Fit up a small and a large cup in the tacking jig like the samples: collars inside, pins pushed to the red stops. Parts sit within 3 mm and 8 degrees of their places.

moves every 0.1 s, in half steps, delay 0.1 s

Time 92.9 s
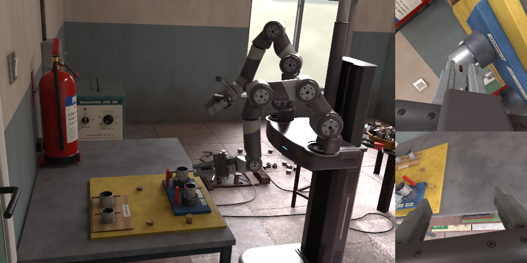C519 R516633706424552461464517592094e587541720 L507670621402521496518570431021e562589623

L539470509
L545456509500500500516
L542446509
L536446509499500502506
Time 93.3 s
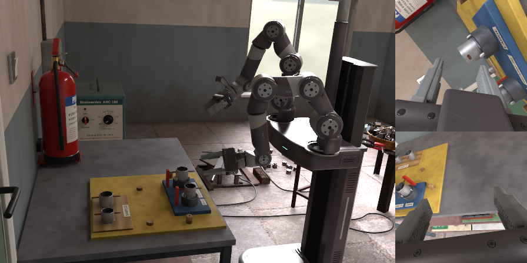C519 R516633706424552461464517592094e587541720 L515663623402521496518571431054e566584626

L529456506
L519470503
L509484502
hold
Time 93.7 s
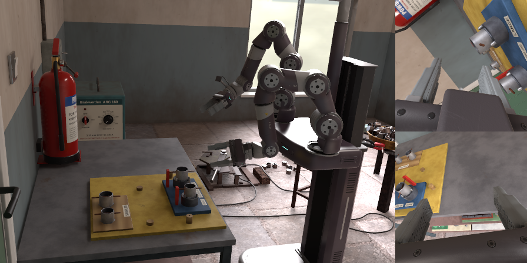C519 R516633706424552461464517592094e587541720 L520655624402520496517570431060e571576627

hold
hold
hold
hold
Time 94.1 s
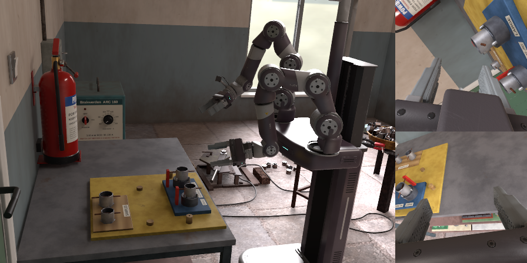C519 R516633706424552461464517592094e587541720 L520655625402520496517570431060e571575628

hold
hold
hold
hold
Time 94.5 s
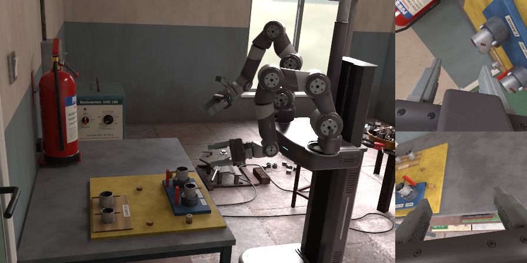C519 R516633706424552461464517592094e587541720 L520655625402520496517570431060e571575628

done
